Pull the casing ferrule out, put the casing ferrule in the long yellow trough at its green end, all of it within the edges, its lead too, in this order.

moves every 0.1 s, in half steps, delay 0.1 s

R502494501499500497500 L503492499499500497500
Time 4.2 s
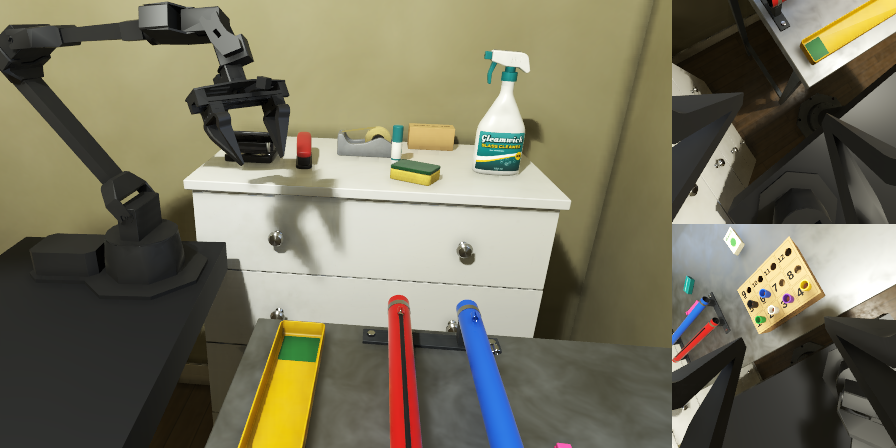C523 R460533213552584516467537413066 L473549428538585464428504431066

L508494493499504497500
L518498487499508497500
L537502475497516498500
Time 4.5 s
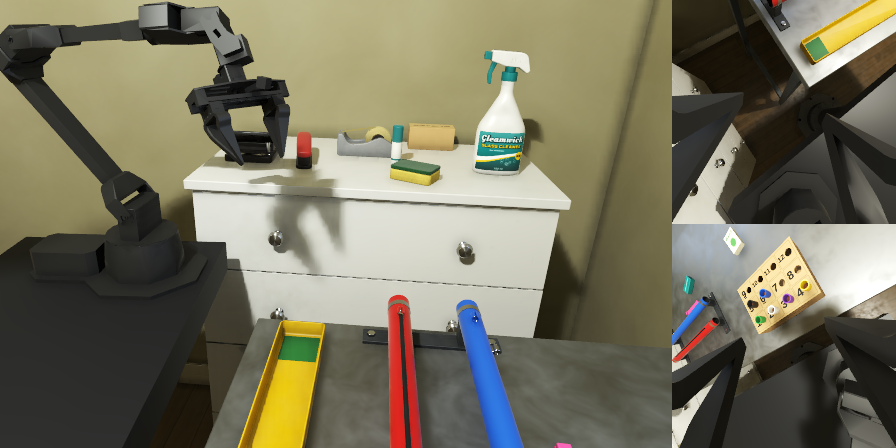C523 R460533213552584516467537413066 L473549428538585464428504431066

L557506459495526497500
L574508445495534497500
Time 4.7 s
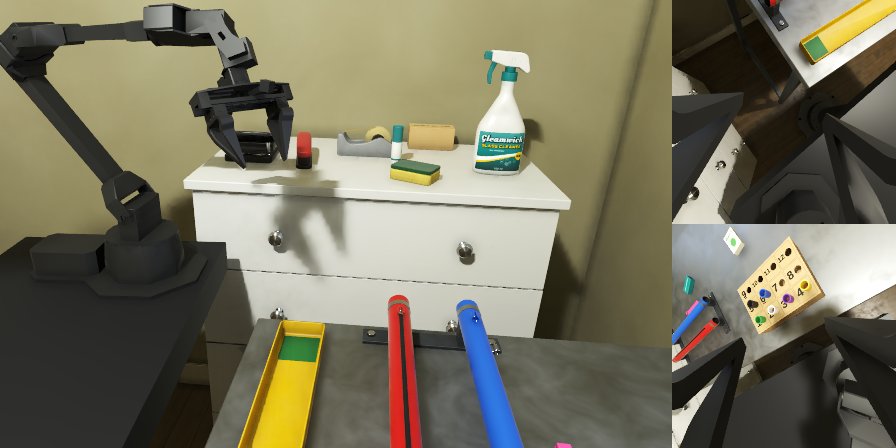C523 R460533213552584516467537413066 L476551426536586462424503435066

L586512436495540497500
L593516431495542497500
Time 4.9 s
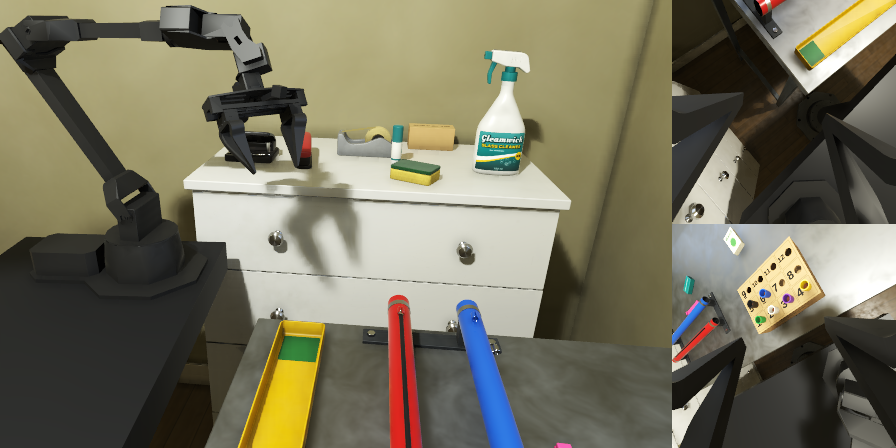C523 R460533213552584516467537413066 L480552423533585459419503441066

L598518431493542496500
L599518429492542498500
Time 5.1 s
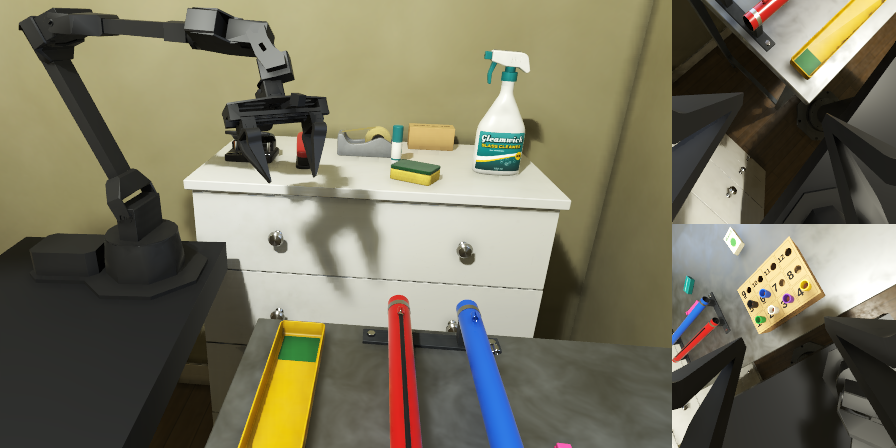C523 R460533213552584516467537413066 L489555417526585454411502454066

L598518431492544498500
L596516430494544499500
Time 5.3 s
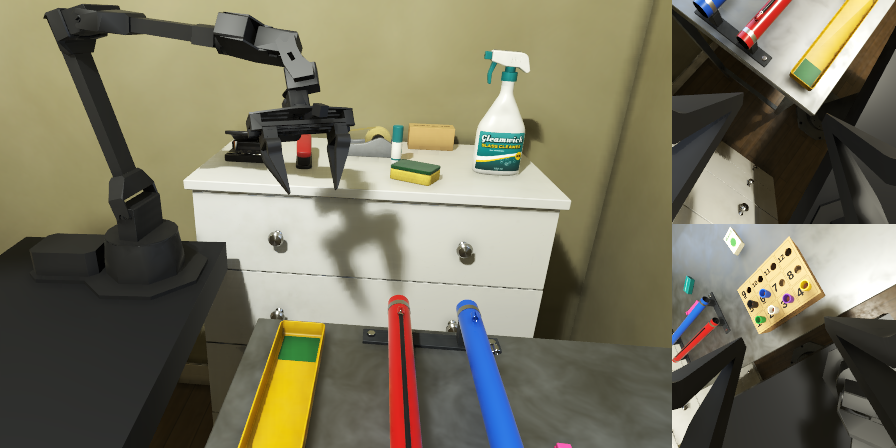C523 R460533213552584516467537413066 L495557413521584451407502462066

L594516429494546499500
L593516428494544499500
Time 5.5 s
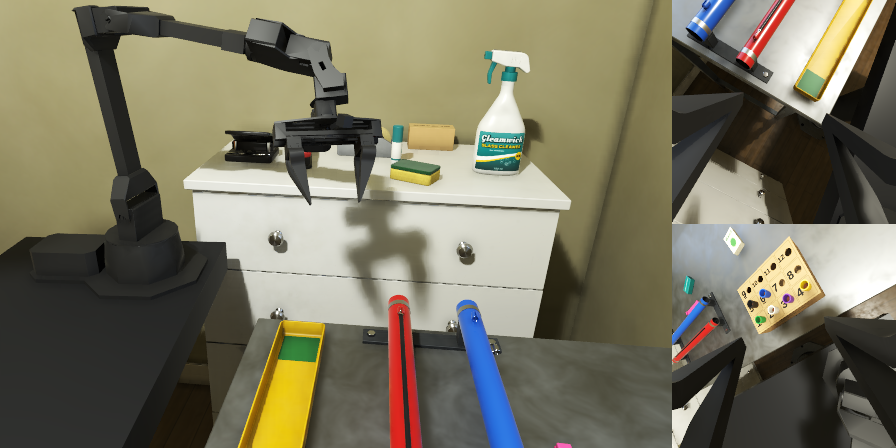C523 R460533213552584516467537413066 L504560406513584447403501478066

L591514431494542499500
L578516438494536499500
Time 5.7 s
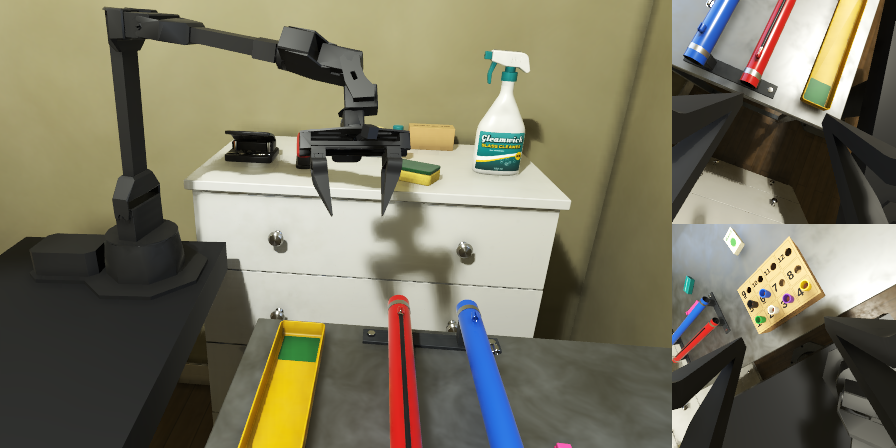C523 R460533213552584516467537413066 L512562401506583445400500490066

L561518444494530499500
L541524452497522498500
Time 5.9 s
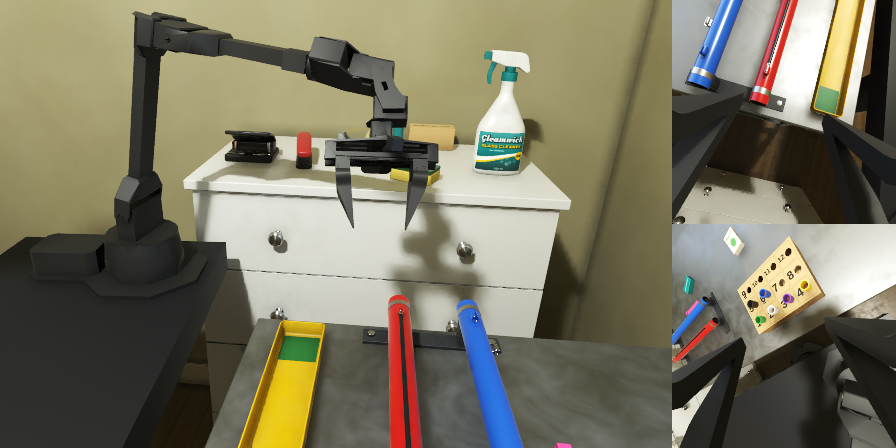C523 R460533213552584516467537413066 L518565396500583444400499500066

L522530455
L511528460497506496500
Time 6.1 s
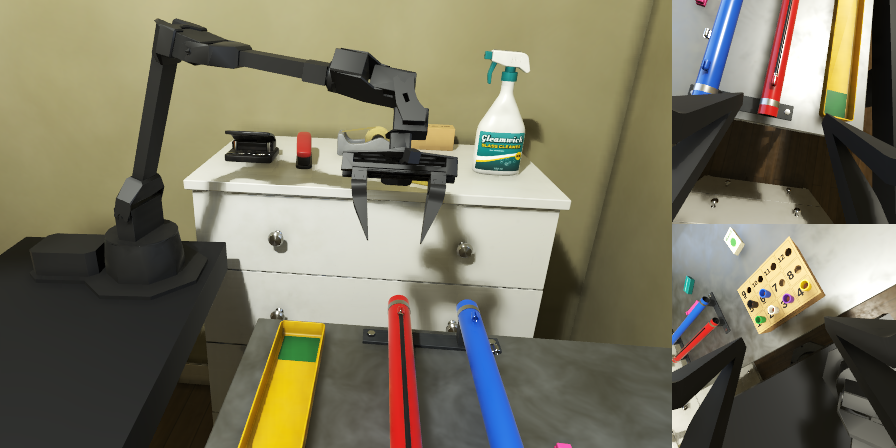C523 R460533213552584516467537413066 L521568393496582443400499506066

L507522467
L504514477
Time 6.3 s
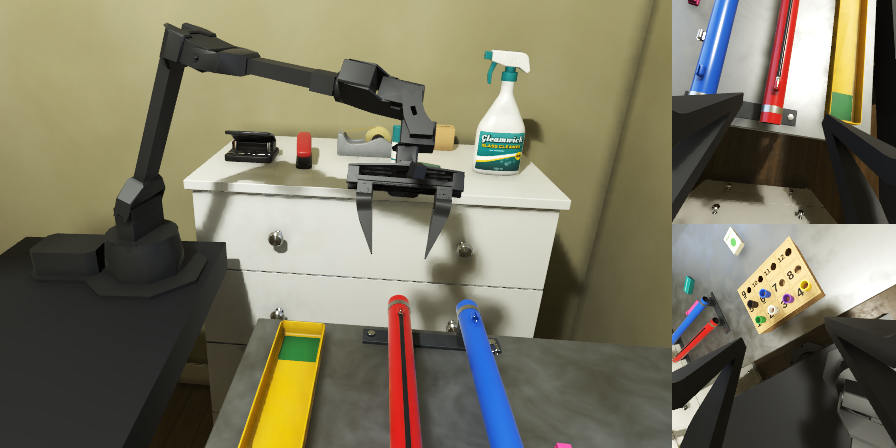C523 R460533213552584516467537413066 L521571391495582444400499507066

hold
hold
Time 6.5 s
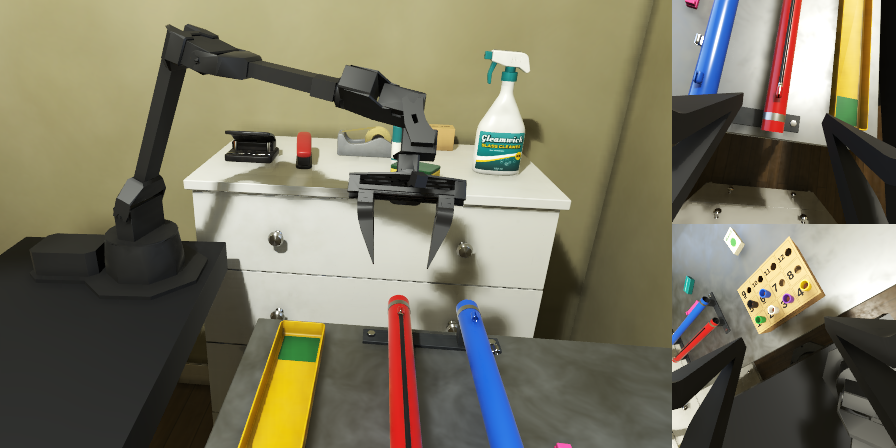C523 R460533213552584516467537413066 L522573389495582443400500508066

hold
L501494494498500499485
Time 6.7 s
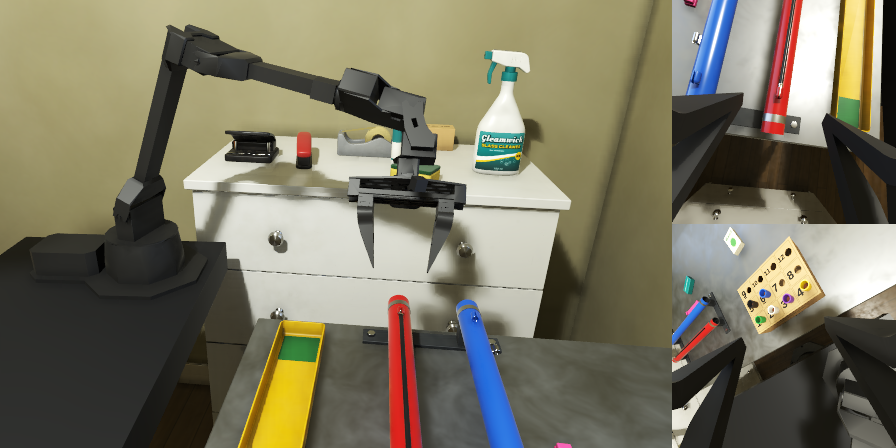C523 R460533213552584516467537413066 L522573389496582443400500507066

L501502482499498497500
L502510467500496496473
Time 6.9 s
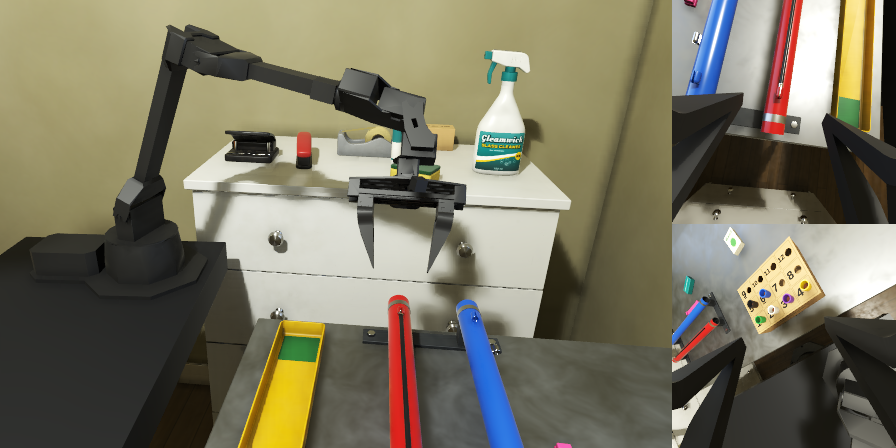C523 R460533213552584516467537413066 L522574388495582443400500507051

L499520452502492497500
L497526443505492496489
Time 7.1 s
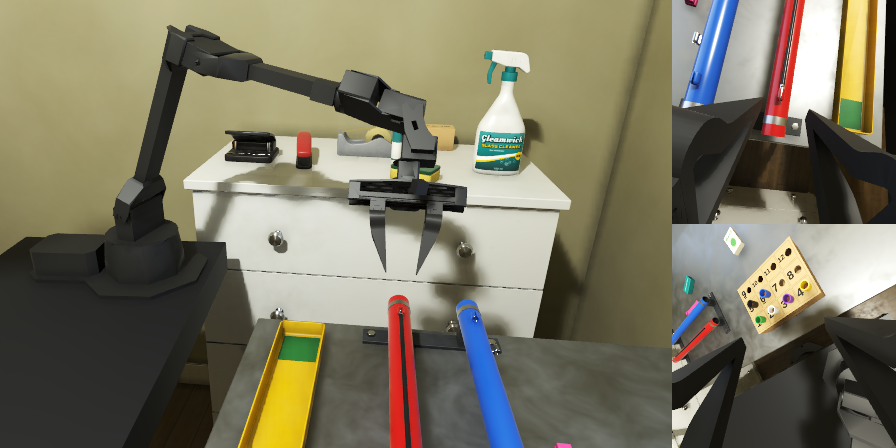C523 R460533213552584516467537413066 L522575387497582443400500506031

L497528448505492496500
L498526458
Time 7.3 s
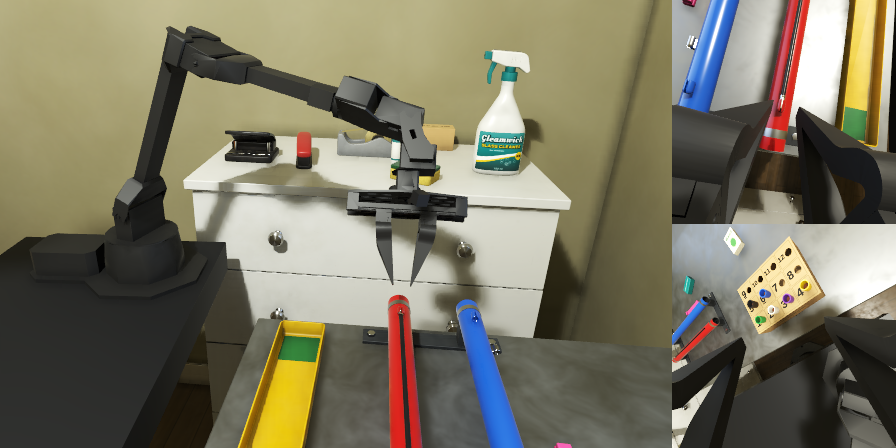C523 R460533213552584516467537413066 L522578382499583445400501503020

L501522473
L502518488
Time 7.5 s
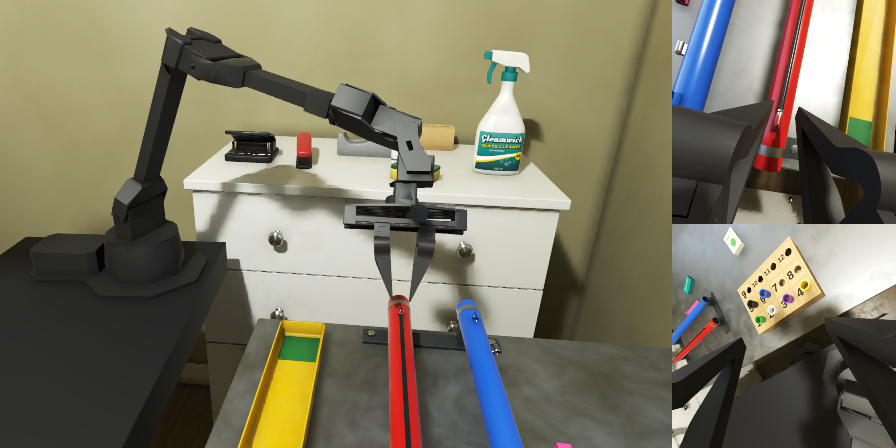C523 R460533213552584516467537413066 L521580379500584445400501502020

L505510496
L503502499499498497500
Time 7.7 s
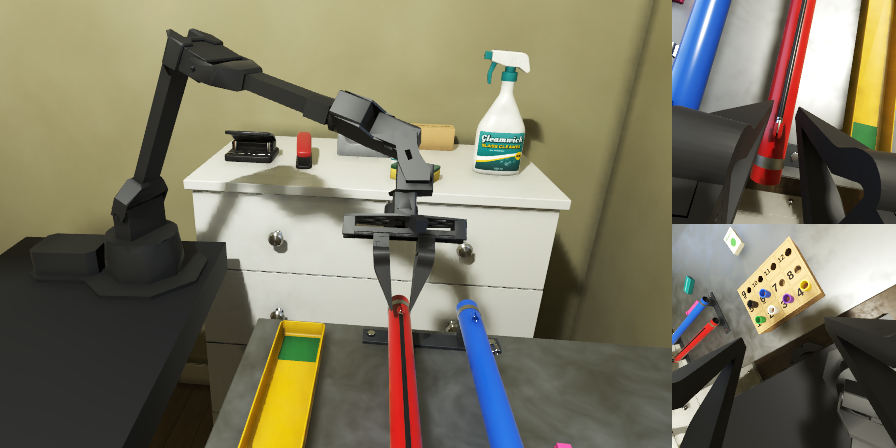C523 R460533213552584516467537413066 L521582378500584446400501502020

hold
hold
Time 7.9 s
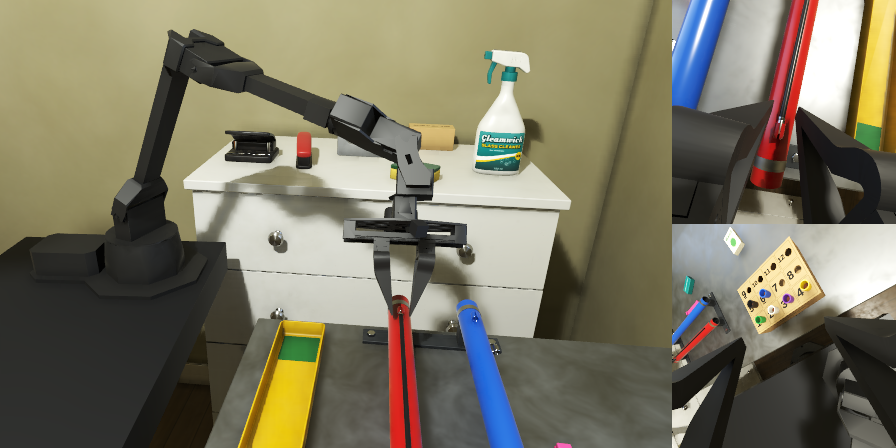C523 R460533213552584516467537413066 L521583378500584446400501501020

L504494497
L504496497
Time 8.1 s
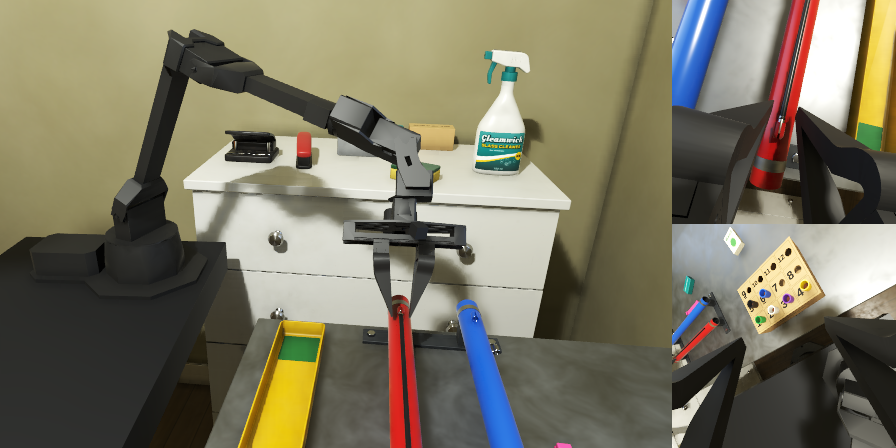C523 R460533213552584516467537413066 L521584378500584446400501501020

hold
hold
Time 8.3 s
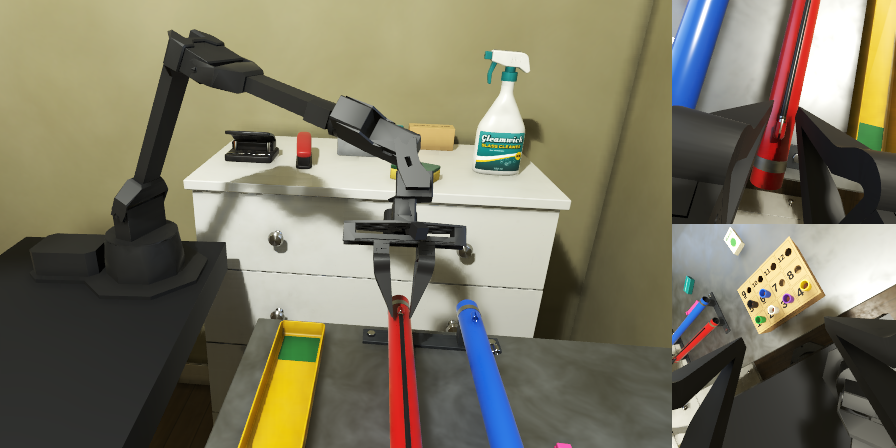C523 R460533213552584516467537413066 L521584378501584446400502501020

hold
L504492497498500499480
hold
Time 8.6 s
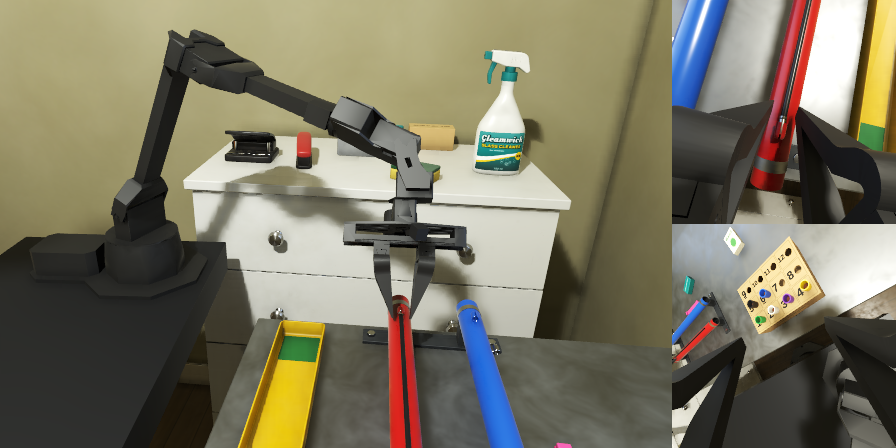C523 R460533213552584516467537413066 L522584378501584446400502501020

hold
hold
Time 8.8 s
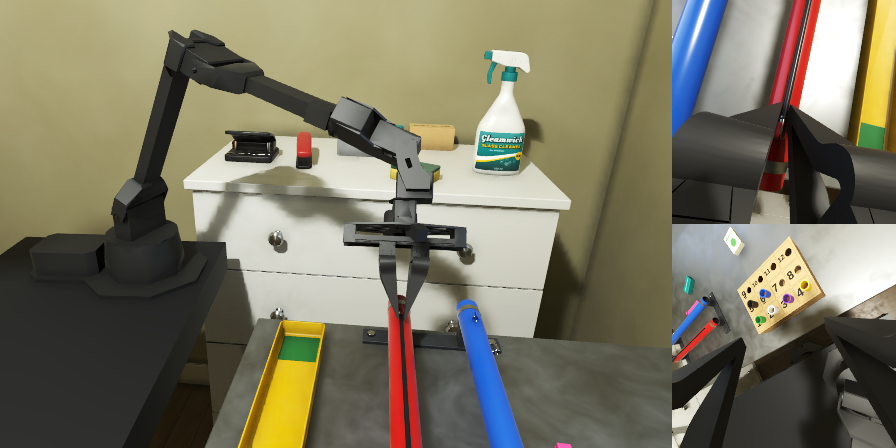C523 R460533213552584516467537413066 L522584378501584446400501501006

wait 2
L504492497498500499510
L504492497498500499507
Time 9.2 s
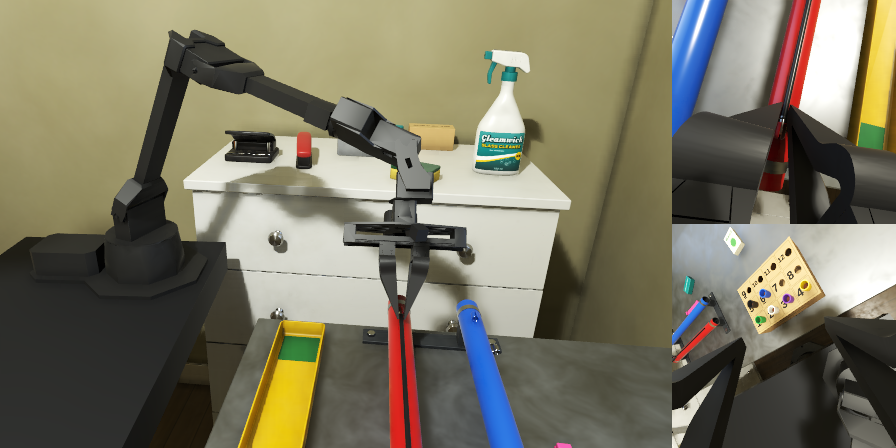C523 R460533213552584516467537413066 L522584378501584446400501501006

hold
hold
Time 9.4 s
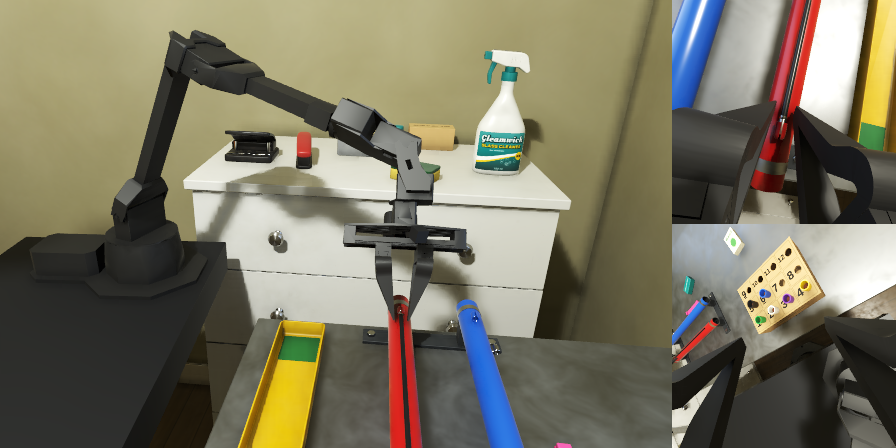C523 R460533213552584516467537413066 L521585378500584446400501501014

L505486498
L507484499495498497500
L508482498494496499500
hold
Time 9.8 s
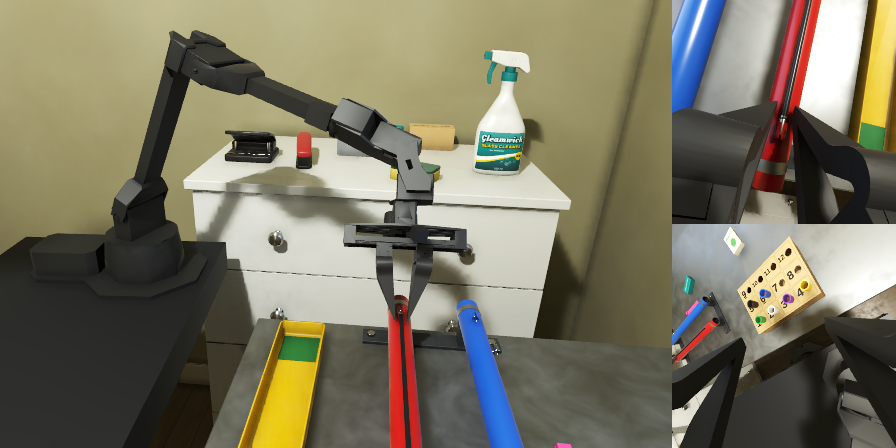C523 R460533213552584516467537413066 L521585378500584446400501501013

L507484499
hold
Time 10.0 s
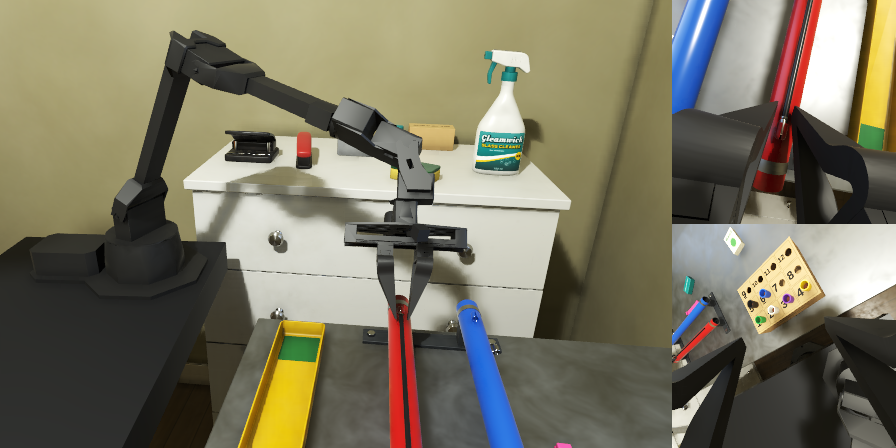C523 R460533213552584516467537413066 L522584378500584445400500500013

hold
L505482498494498499500
L503480499493498501500
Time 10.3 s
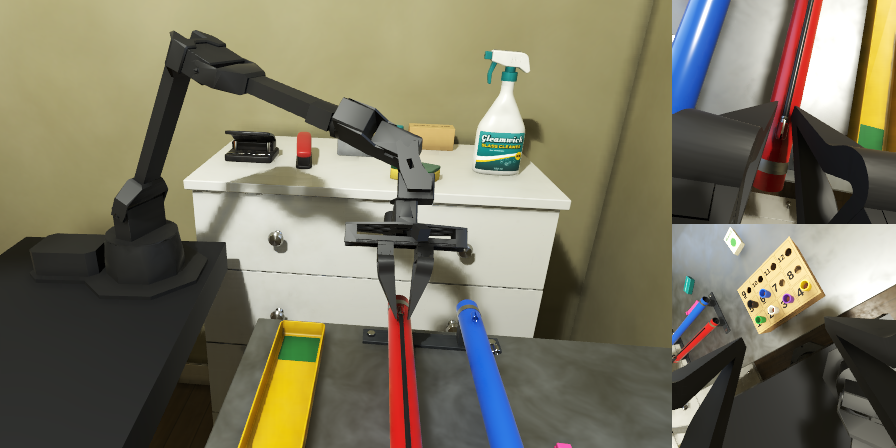C523 R460533213552584516467537413066 L522584378500583445400500500013

L503482499493498501500
hold
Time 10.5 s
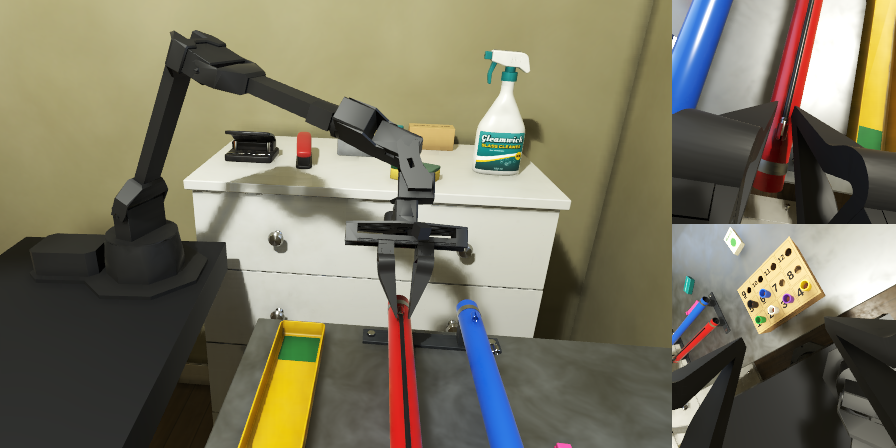C523 R460533213552584516467537413066 L522584378500583444400499500013

hold
hold
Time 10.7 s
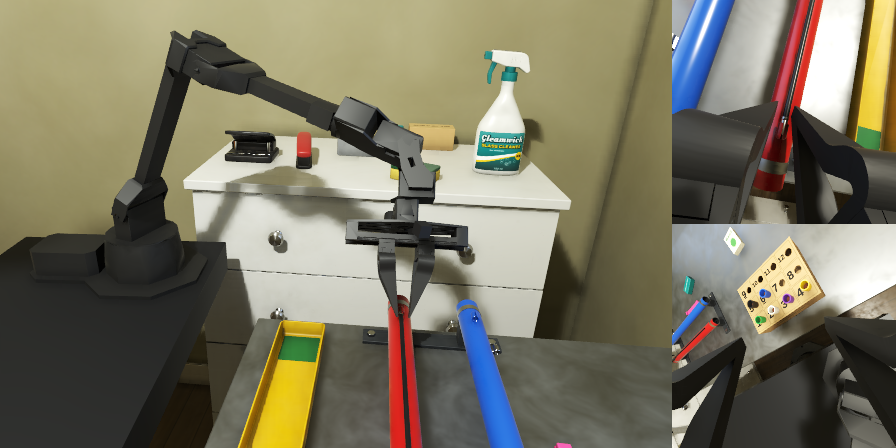C523 R460533213552584516467537413066 L522584378500582443400499499013

L501486498497500498487
hold
hold
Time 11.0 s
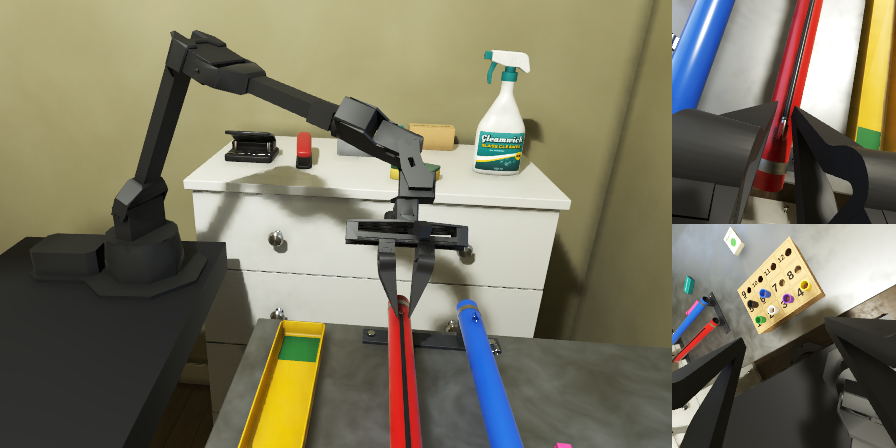C523 R460533213552584516467537413066 L522584377499582443400499499004

hold
hold
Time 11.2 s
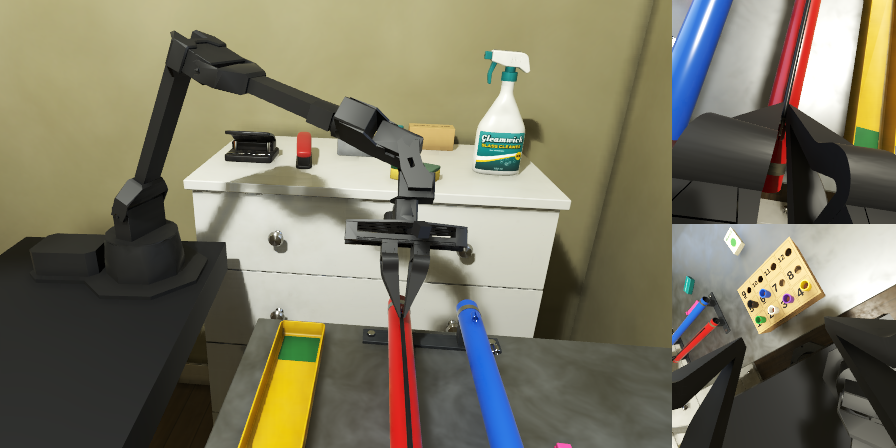C523 R460533213552584515467537413066 L522584377499582443400498500004

hold
L495480488497502498500
L488476477494504499500
L482474467
L476472457492506498500
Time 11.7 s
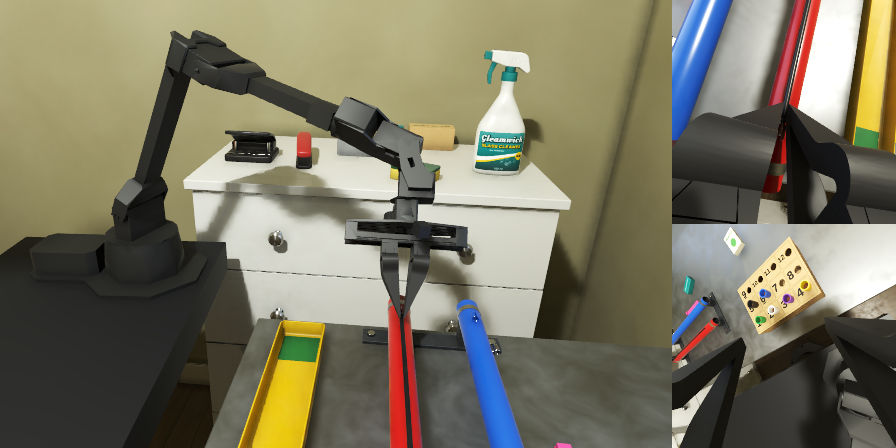C523 R460533213552584515467537413066 L521583377499582442400498500004

L472470448492508498500
L468470441492510498500
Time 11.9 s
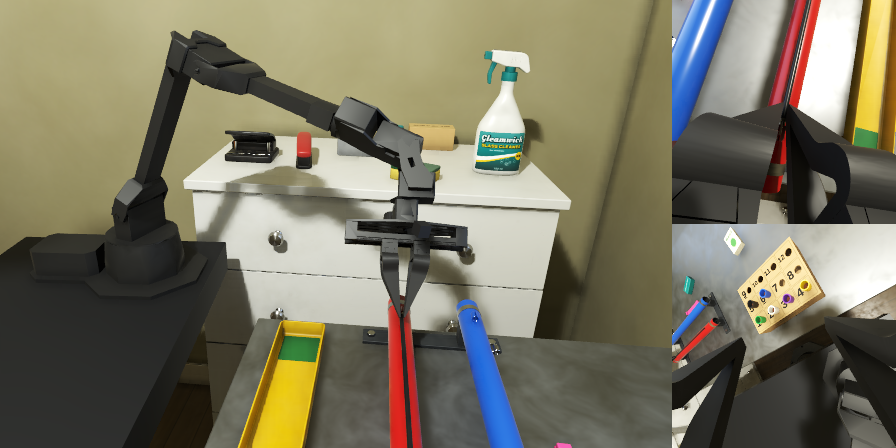C523 R460533213552584515467537413066 L521583377499582442400498499004

L466468438
L467468436492510498500
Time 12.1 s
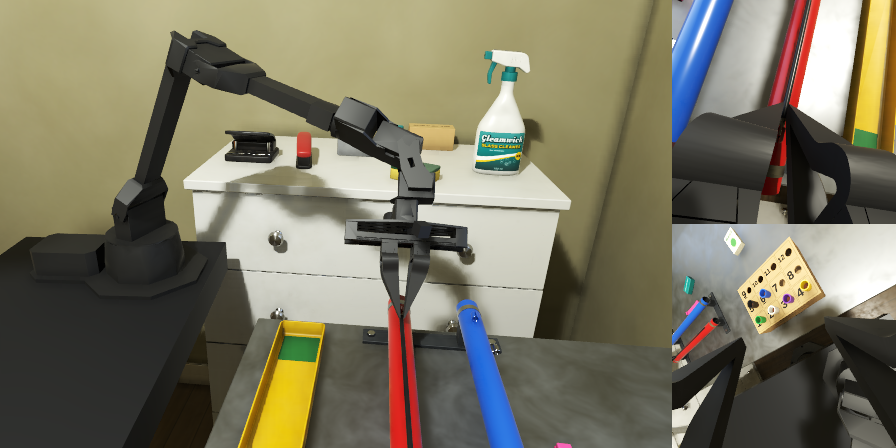C523 R460533213552584515467537413066 L521583377499581442400498499004

L465468435
L465468435490512497500
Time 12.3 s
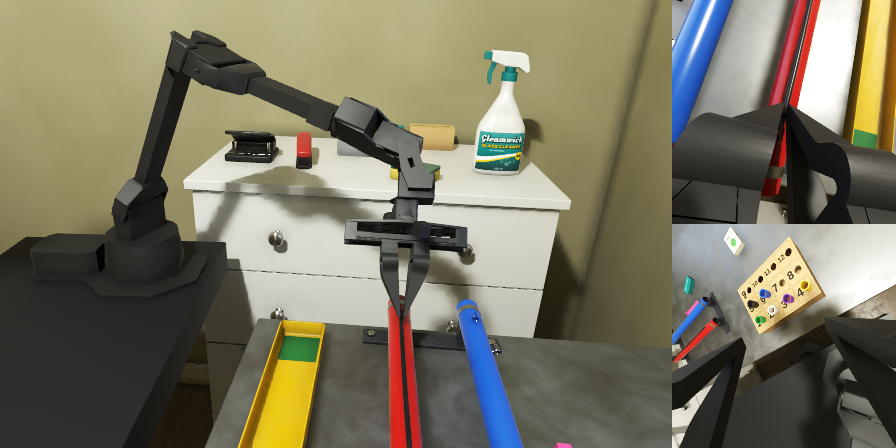C523 R460533213552584515467537413066 L521583377499581442400498499004

hold
hold
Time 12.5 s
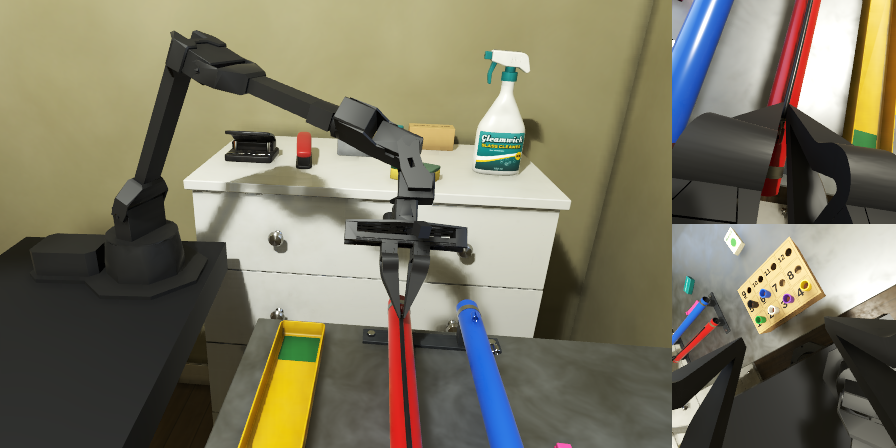C523 R460533213552584515467537413066 L521583377499581442400498499004

L462470436
L461474435
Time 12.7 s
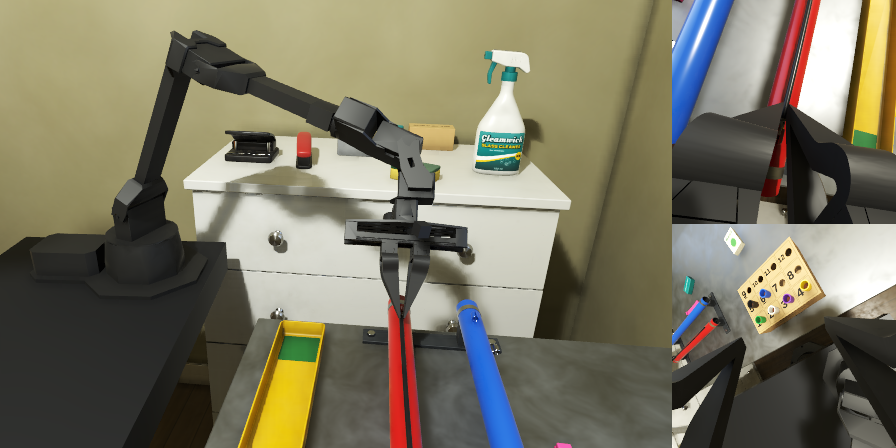C523 R460533213552584515467537413066 L521583376499581442400498499004

L460474432
L462474429
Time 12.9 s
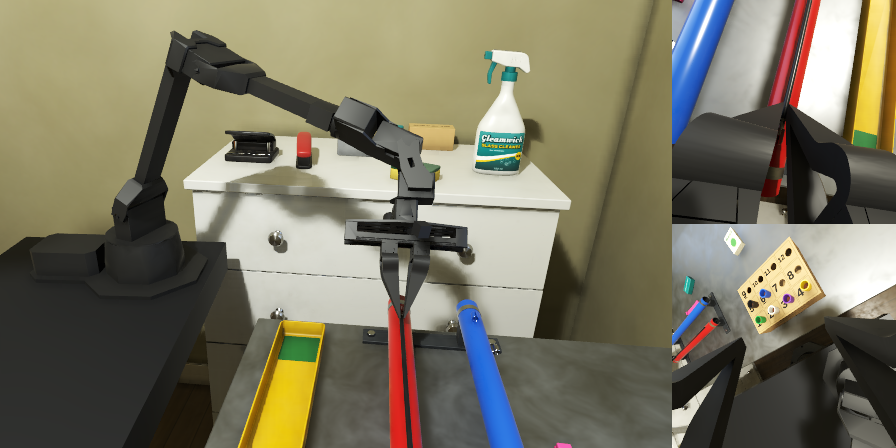C523 R460533213552584515467537413066 L521583376499581441400498499004

L470474442494512499500
L496476475495504497500
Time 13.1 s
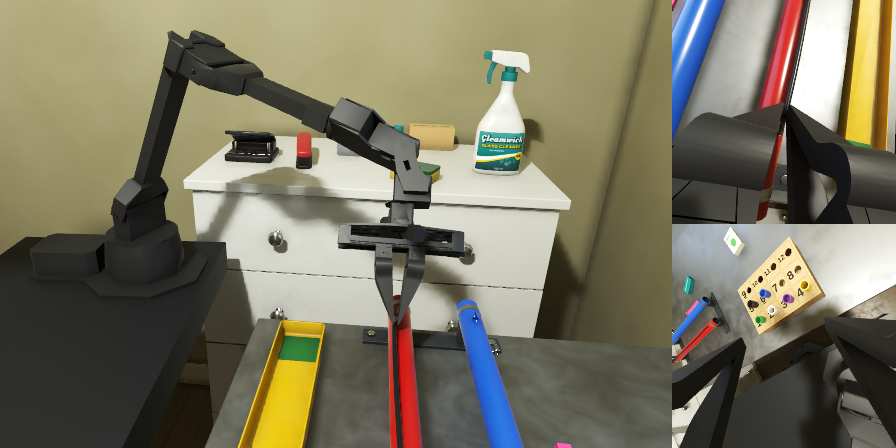C523 R460533213553584515467537413066 L516583368495580440400497505004

L508478493
L505480496
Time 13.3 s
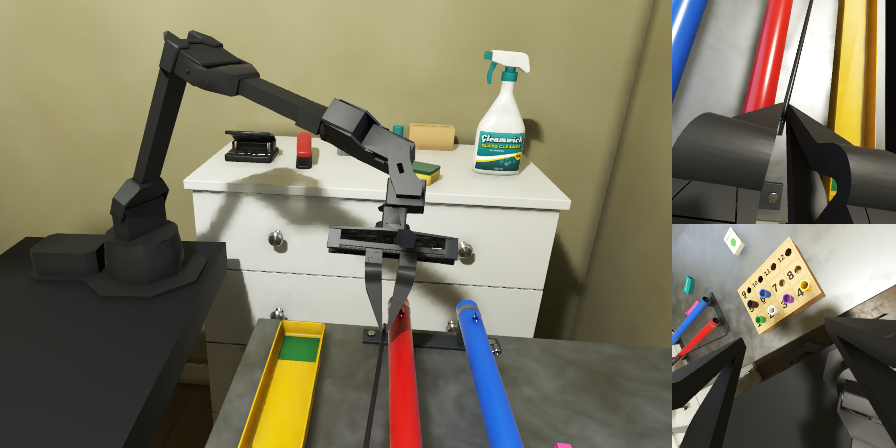C523 R460533213553584515467537413066 L515582367494580440400498506004

hold
hold
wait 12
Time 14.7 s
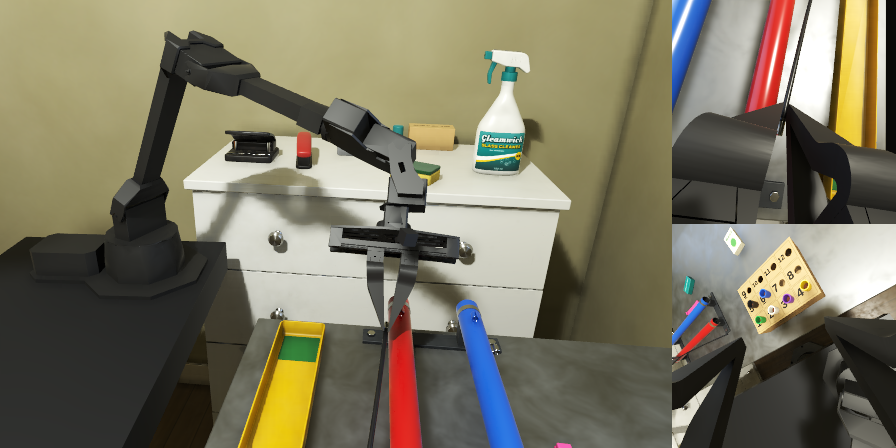C523 R460533213553584515467537413066 L516582367495579439400497505004

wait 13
L497464496
L494446499
L485418503
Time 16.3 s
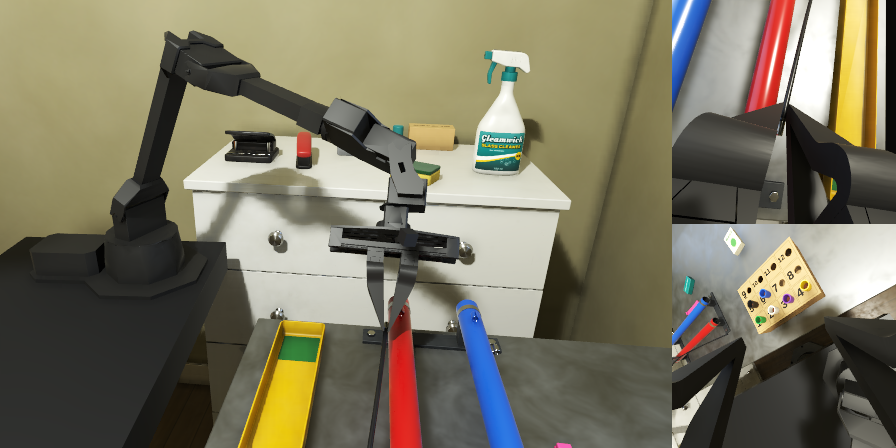C523 R460533213553584515467537413066 L516582367494579440400497505004

L478388506
L464378515
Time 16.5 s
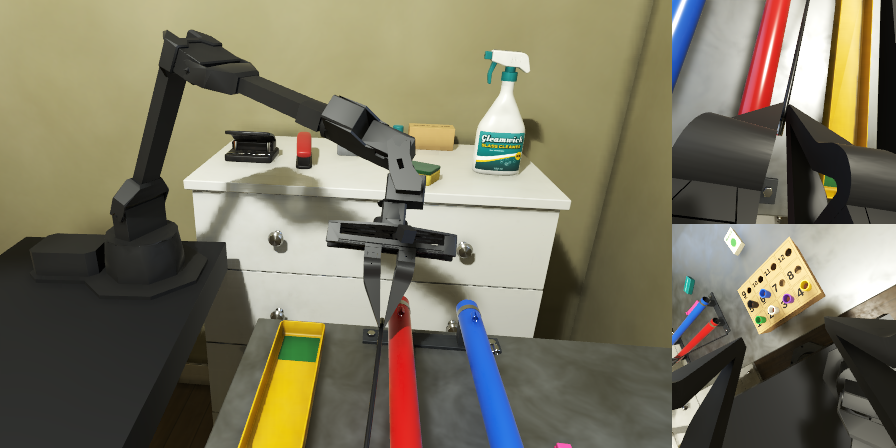C523 R460533213553584515467537413066 L514578368493580440400495504004

L448390524494500490500
L425422536496498491500
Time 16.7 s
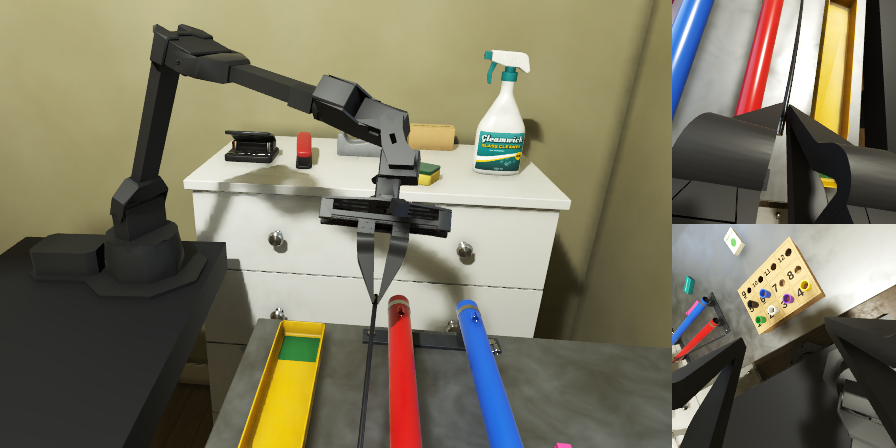C523 R460533213553584515467537413066 L512572369494579440400496505004

L408456547499496493500
L409474548
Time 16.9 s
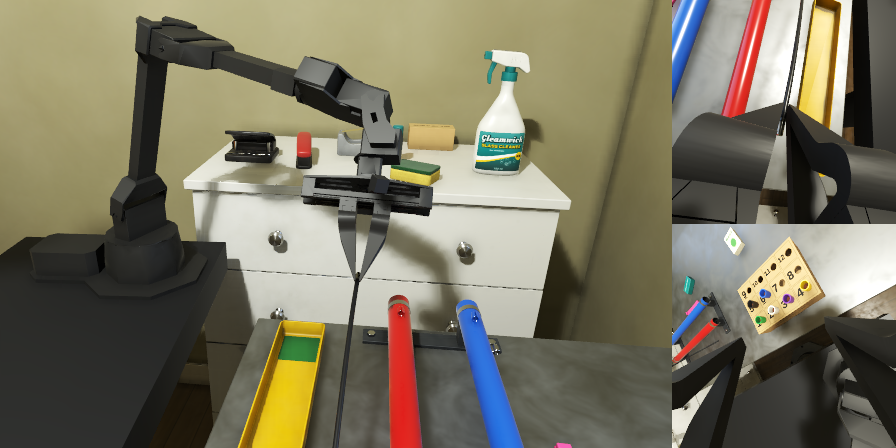C523 R460533213553584515467537413066 L504567373495580440400496504004

L418484541499496493500
L437486531
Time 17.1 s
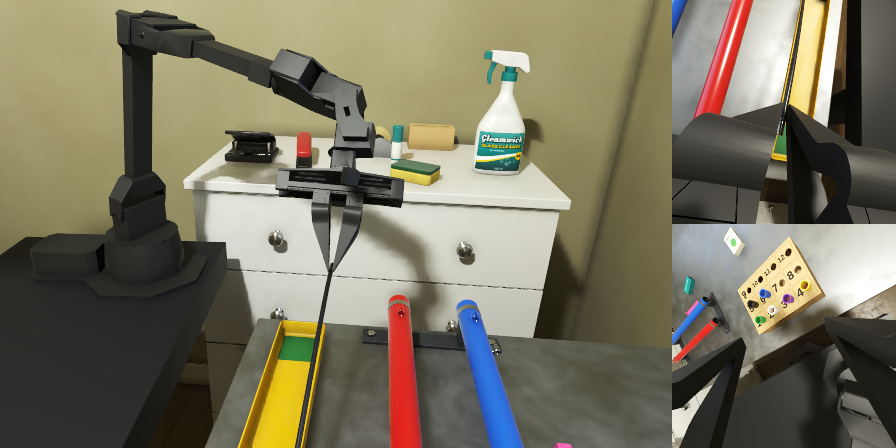C523 R460533213553584515467537413066 L498568376496580440400497503004

L453484522
L473482512
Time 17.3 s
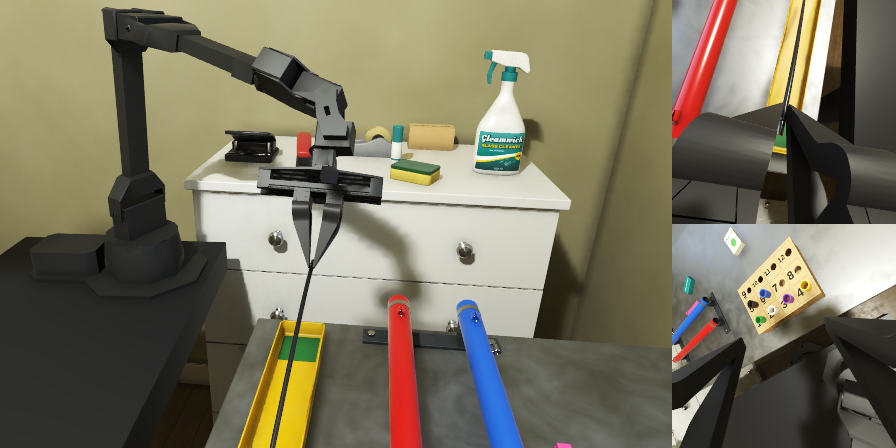C523 R460533213553584515467537413066 L493568380496581441400497502004

L485480506
hold
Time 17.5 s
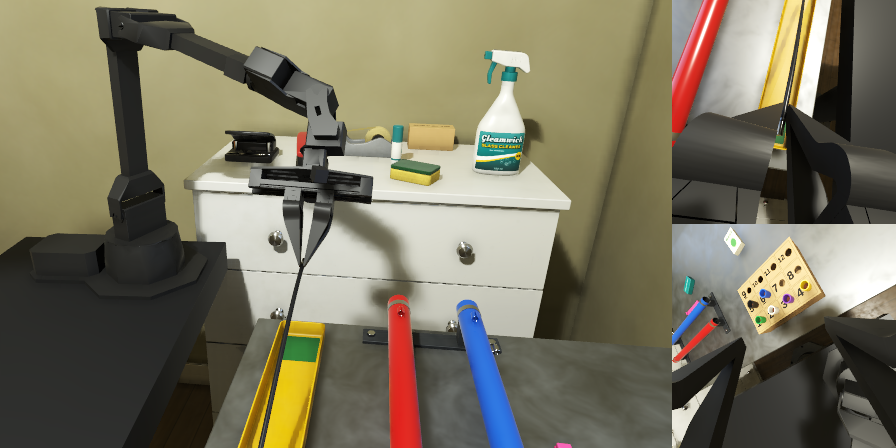C523 R460533213553584515467537413066 L491569380496581441400497502004

hold
hold
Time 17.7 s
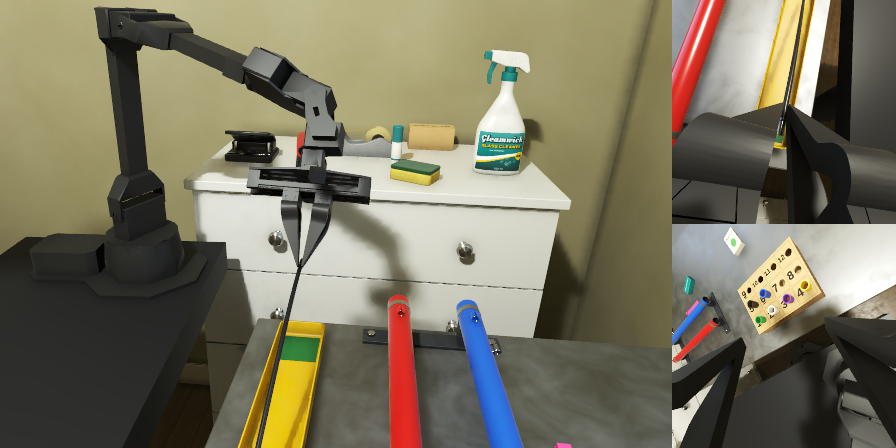C523 R460533213553584515467537413066 L491569380496581441400497502004

hold
L499490497497500496500
L499508497498500499500
L499536497499500502500
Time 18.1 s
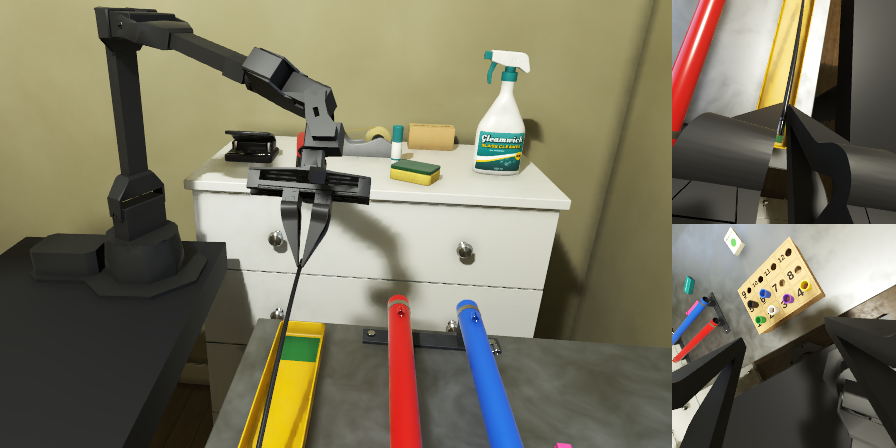C523 R460533213553584515467537413066 L491569381496581441400497502004

L499566497
L501590498
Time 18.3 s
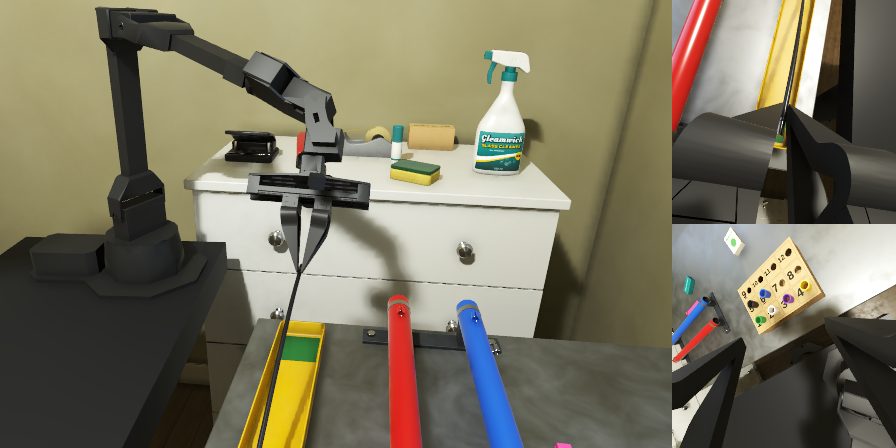C523 R460533213553584515467537413066 L491574381495581441400496503004

L501600498499498502500
L501596498
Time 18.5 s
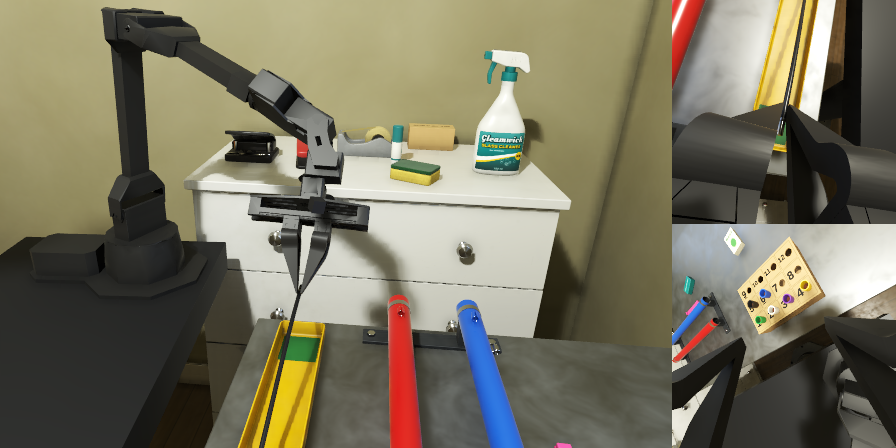C523 R460533213553584515467537413066 L490580380495581441400496503004

L501586498
L503568499
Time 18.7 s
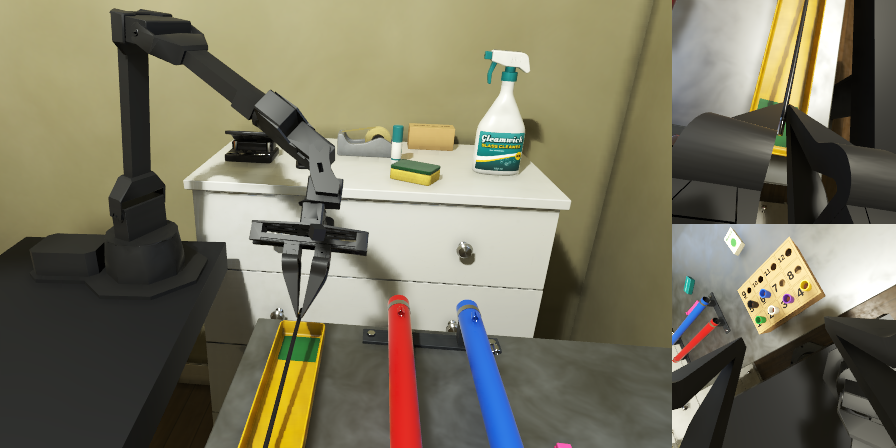C523 R460533213553584515467537413066 L490588381495581442400495503004

L503552499
L503538499
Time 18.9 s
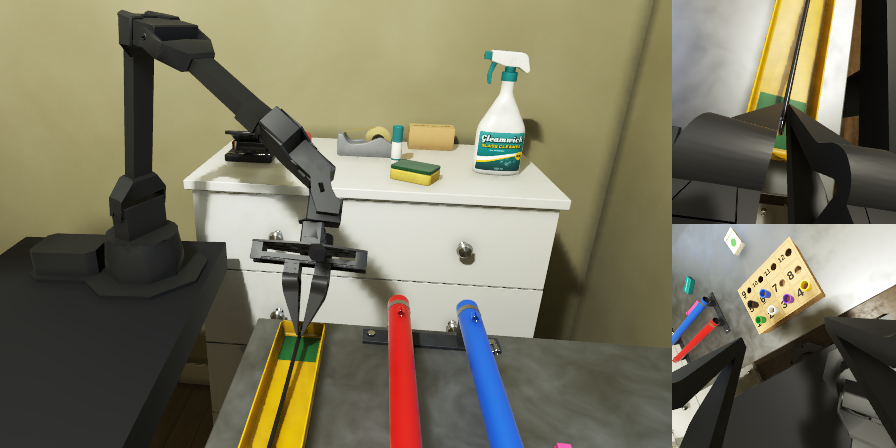C523 R460533213553584515467537413066 L490594381494581442400495503004

L503528499
L503518499
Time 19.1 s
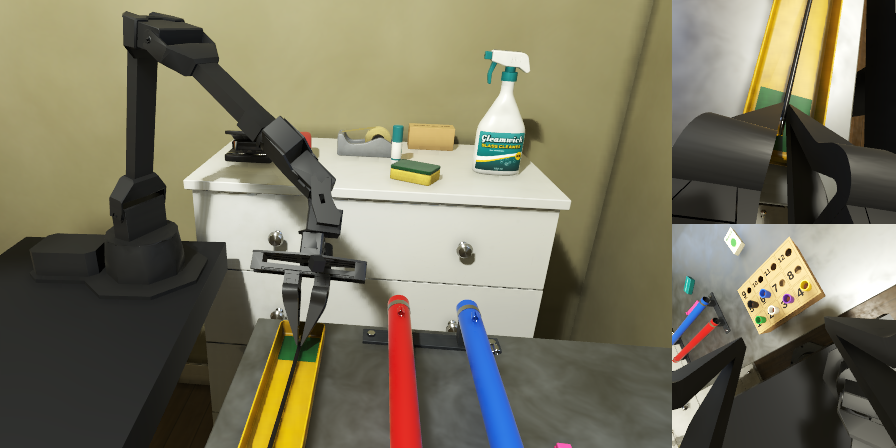C523 R460533213553584515467537413066 L490598380495581441400495502004

hold
hold
